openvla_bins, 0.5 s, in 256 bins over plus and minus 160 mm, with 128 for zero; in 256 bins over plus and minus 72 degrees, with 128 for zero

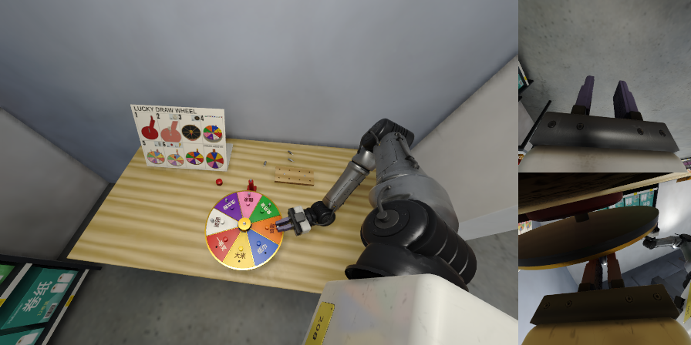R 77 203 653, -96 26 -8, 26 81 -53, 12. L -351 496 331, 0 55 83, 100 6 -3, 34. Base. Head -56 57. Camera 737, 0 -55 -83

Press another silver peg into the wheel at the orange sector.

128 132 134 128 128 128 0 128 128 128 128 128 128 92 128 128 128 128 128
